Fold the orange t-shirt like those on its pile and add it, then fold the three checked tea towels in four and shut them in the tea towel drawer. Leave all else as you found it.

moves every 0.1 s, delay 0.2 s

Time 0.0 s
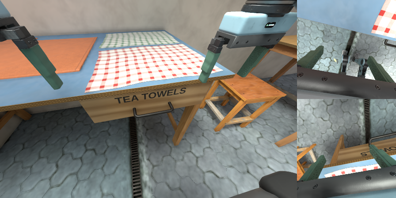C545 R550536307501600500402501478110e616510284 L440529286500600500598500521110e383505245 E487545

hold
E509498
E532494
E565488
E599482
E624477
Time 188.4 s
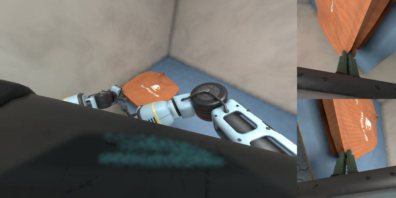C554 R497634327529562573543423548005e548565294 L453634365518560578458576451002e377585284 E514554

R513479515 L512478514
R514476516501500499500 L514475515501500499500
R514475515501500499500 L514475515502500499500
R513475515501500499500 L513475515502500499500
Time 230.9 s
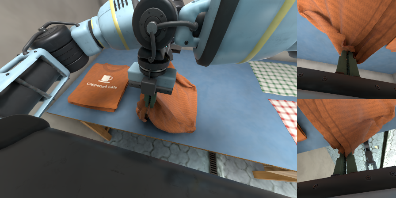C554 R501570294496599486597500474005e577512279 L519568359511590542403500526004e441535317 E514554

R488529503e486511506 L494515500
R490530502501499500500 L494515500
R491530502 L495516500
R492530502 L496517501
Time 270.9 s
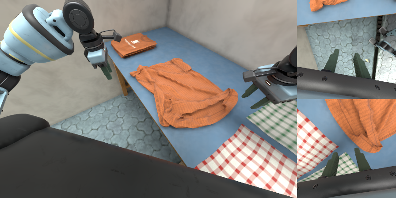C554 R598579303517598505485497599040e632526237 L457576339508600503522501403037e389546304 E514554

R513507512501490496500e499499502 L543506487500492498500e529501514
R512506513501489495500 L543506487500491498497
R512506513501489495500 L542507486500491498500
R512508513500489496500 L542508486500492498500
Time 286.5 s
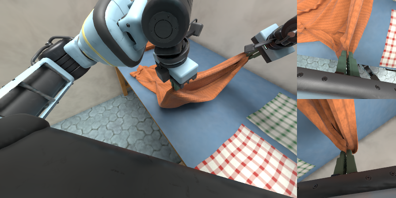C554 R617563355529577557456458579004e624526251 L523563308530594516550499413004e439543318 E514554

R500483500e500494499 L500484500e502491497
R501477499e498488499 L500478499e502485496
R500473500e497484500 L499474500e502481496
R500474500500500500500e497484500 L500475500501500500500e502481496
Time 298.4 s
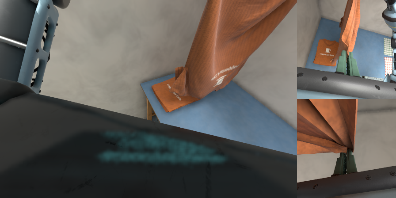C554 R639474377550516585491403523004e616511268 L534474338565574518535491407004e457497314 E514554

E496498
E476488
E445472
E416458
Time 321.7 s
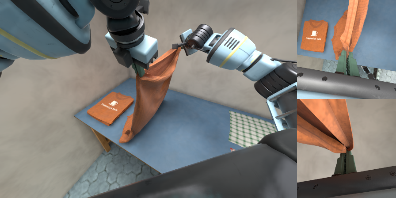C540 R552536422497536593453417530002e602538315 L492536327510586549582521447004e416516286 E486540

R488500508 L488499507 B490491500
R487499508 L487499507 B489490499
R486499508 L487500508 B488490499
R486500509 L486500508 B488489499
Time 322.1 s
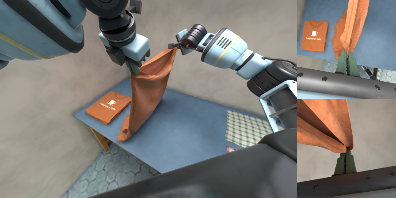C540 R547536425497536593453417530002e597538318 L487536330510586549582521447004e413517285 E486540

R485500509500499500500 L485500508500499500500 B488489499
R485500509 L485500509 B488489499
R485500509 L486500509 B488489499
R485500508 L486500508 B489489499
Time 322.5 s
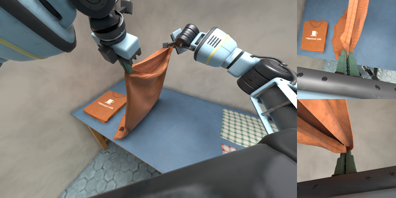C540 R541536429497536593452417530002e590537321 L481536334510586549582521447004e409518285 E486540

R487500508 L487499508 B489490499
R487500508 L487499508 B489491500
R487500507 L488500507 B490492500
R489499506 L489500506 B491492499
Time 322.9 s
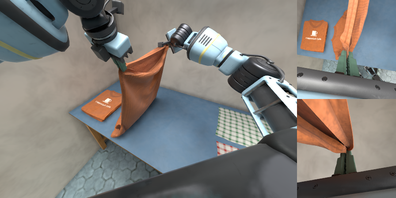C540 R535536432496536593452417530002e582537323 L475536337509586549583521448004e405520284 E486540

R490500506 L490500505 B492493499
R492501505 L493500505 B494494499
R494501504 L494500504 B495495500
R495500504 L495500503 B496496500
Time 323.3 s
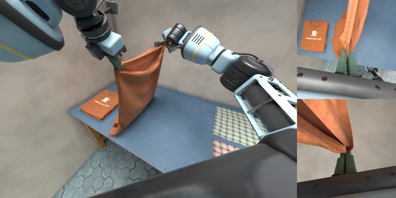C540 R530536435496536593452417530002e576536325 L471536340509586549583521448004e403521283 E486540

R496500502 L496500501
hold
hold
hold
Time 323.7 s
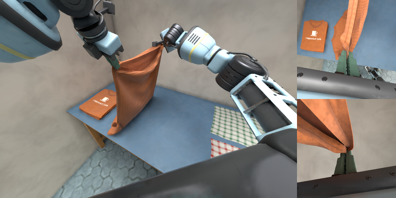C540 R528536437496536593452417530002e573536325 L469536341509586550583521448004e402522283 E486540

hold
L501499500
hold
hold
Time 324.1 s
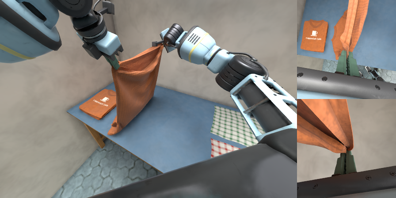C540 R528536437496536593452417530002e573536325 L468536341509586549583521448004e402522282 E486540

hold
R500500500
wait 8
R505507499500500499500 L503507496499500500500
R510515498499500499500 L506515493498500501500
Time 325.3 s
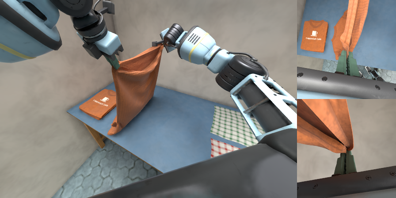C540 R528536437496536593452417530002e573536325 L469536342509586550583521448004e402522283 E486540

R516525497498500498500 L510524489498500502500
R519528495498500497500 L512529487498499502500
R520532494498500497500 L514532486497499502500
R519531493498500497500 L514531486496499502500
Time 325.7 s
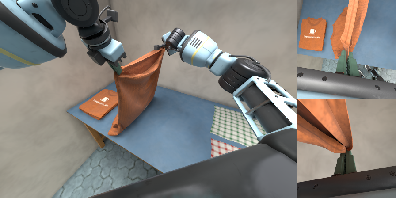C540 R531542436497537593451418531002e578539324 L471542339508587548582521447004e402524283 E486540

R518531491498500497500 L515531487496499502500
R518531490498500497500 L516531488497499503500
R518531490498500497500 L517531489498499503500
R518532490498500496500 L517531489498499503500e514507507
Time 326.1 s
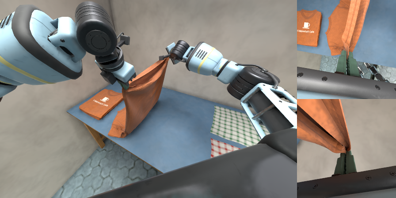C540 R539555432498540592447422533002e587545322 L477555333505590544583521448004e405529286 E486540

R518531490498500496500 L517531489497499503500
R517531490498500497500 L517530488497500503500
R518531490498501497500 L518530488497500503500
R518531490498500497500 L518530488497499503500
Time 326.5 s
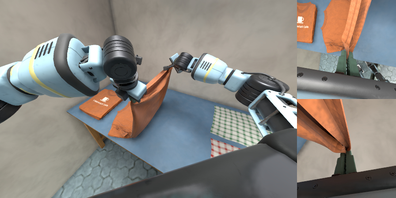C540 R547569428500542591443425535002e595550319 L484569329500591541582523448004e411533290 E486540

R518530489498500497500 L518530488497499503500
R519530489498500498500 L518530488497499503500
R519530489498499499500 L518530488497499502500
R519530489497499499500 L518530488497499502500
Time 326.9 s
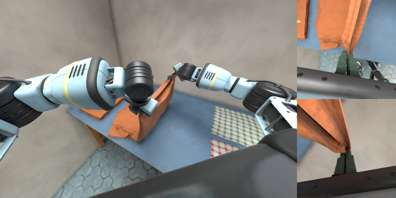C540 R554582423502545589440429537002e602555315 L492582324496593537582524448004e419539293 E486540

R519530489498499498500 L518529488498499502500
R518529490498499498500 L518528488498499502500
R515523492 L514523490498500502500e518508502
R511515494499500499500 L510515493498500502500
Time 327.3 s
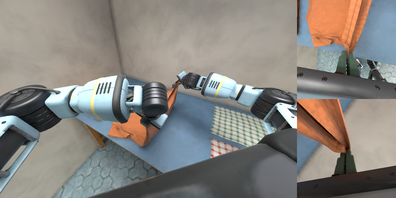C540 R562595418501548588438431539002e609559311 L500595319492594533582525448004e428545295 E486540

R505508497 L504507496
hold
hold
L500500500
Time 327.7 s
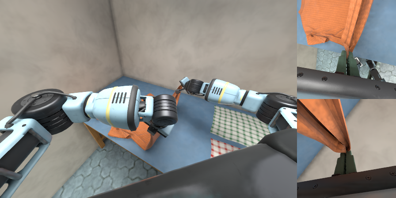C540 R567602415501550587437433539002e612561308 L504602316489594531581526448004e434548295 E486540

hold
hold
hold
hold
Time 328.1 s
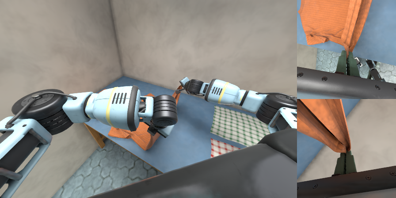C540 R567602415501550587437433539002e612561308 L504602316490594531581526448004e434548295 E486540

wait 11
B498498500
B492493500
B484484500
B477476500
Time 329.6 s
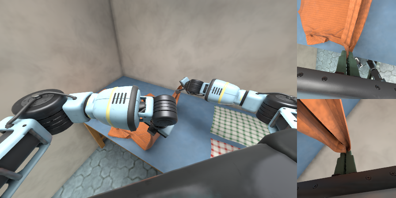C540 R567602415502550587437433540002e612561308 L505602316490595531581526448004e434548295 E486540

B472472500
B471471500
B473474500
B479480500
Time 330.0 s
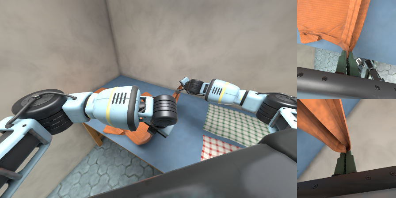C540 R567602415501550587437433539002e609561309 L504602316490594531581526448004e431548297 E486540

B488488500
hold
hold
hold
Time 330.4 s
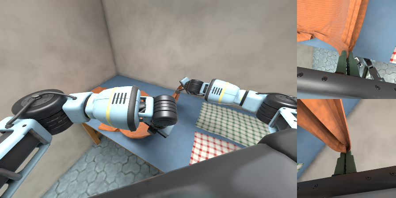C540 R566602415501549587437433539002e611561309 L504602316489594531581526448004e433548296 E486540

hold
hold
hold
hold
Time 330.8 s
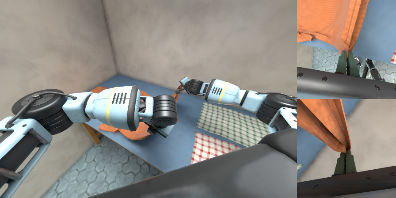C540 R567602415502550587437433540002e612561308 L505602316490594531581526448004e434548295 E486540

hold
R500500500
hold
R500500500 L500500500
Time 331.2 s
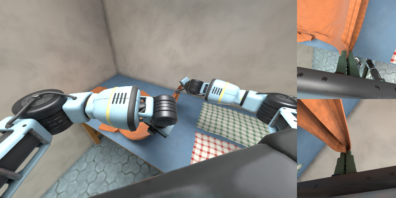C540 R567602415501550587437433539002e612561308 L505602316490594531581526448004e434548295 E486540

R498500502 L498500501 B499499500
R496500503 L496500502 B497497500
R495499503 L495500502 B496496500
R495499503 L495499502 B496495500
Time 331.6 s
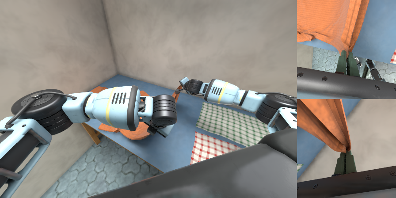C540 R566602415502550587437433540002e612561308 L504602316490594531582526448004e434548295 E486540

R494500504 L494499503 B495495499
R492501505 L492500505 B494494499
R492500505 L491500504 B494493500
R491499504 L491500504 B493493500
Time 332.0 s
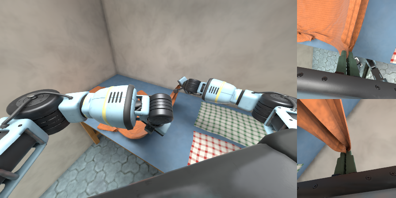C540 R564602417502550587437433540002e609561310 L502602318490594531581526448004e431548295 E486540

R491500505 L491500505 B493493500
R491500505 L490500504 B493492499
R490499506 L490500504 B493492500
R492500506500500500500 L491500505 B493493500
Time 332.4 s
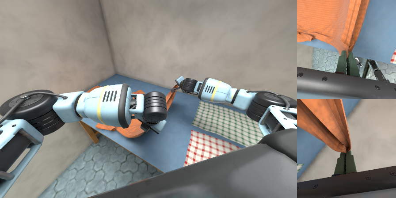C540 R560602419501550587437433539002e605562312 L498602320490594531581526448004e427548295 E486540

R492500505 L492500504 B493493500
R492500504 L492500503 B494494499
R493500504 L493500503 B495495499
R494500504 L494500503 B496496500
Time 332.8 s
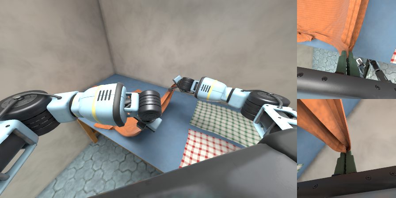C540 R556602421501550587437433539002e602562314 L494602322490594531581526448004e424548295 E486540

R495500503 L495500503 B497496500
R497500502 L497500502 B497497500
L498500501
hold
